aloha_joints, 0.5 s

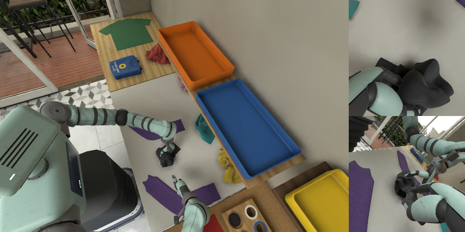R joints 50 68 -44 102 133 -68 -41, 473 -195 855, 1 18 -98, 5 98 18, 0, tips 28 65 79, 24 92 102, 5 34 54. L joints 60 13 -34 82 104 -137 113, 463 -12 820, -69 -18 -70, -72 3 69, 17, tips 13 -25 105, 18 -54 105, 3 -55 105. Torso joints 194. Base. Camera 403 -276 1696, 21 46 -86, 91 -40 1
[1.043, 0.232, -0.592, 1.436, 1.817, -2.396, 1.975, 0.21, 0.013, -0.025, 0.105, 0.018, -0.054, 0.105, 0.003, -0.055, 0.105, 0.874, 1.195, -0.765, 1.784, 2.324, -1.186, -0.714, 0.00, 0.028, 0.065, 0.079, 0.024, 0.092, 0.102, 0.005, 0.034, 0.054, 0.194, 0.000, 0.000, 0.000]

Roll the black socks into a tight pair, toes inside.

[1.110, 0.215, -0.610, 1.260, 1.961, -2.391, 1.883, 0.17, 0.013, -0.026, 0.105, 0.018, -0.053, 0.105, 0.003, -0.053, 0.104, 0.875, 1.197, -0.764, 1.786, 2.324, -1.186, -0.712, 0.00, 0.028, 0.065, 0.079, 0.024, 0.093, 0.102, 0.005, 0.034, 0.054, 0.194, 0.000, 0.000, 0.000]
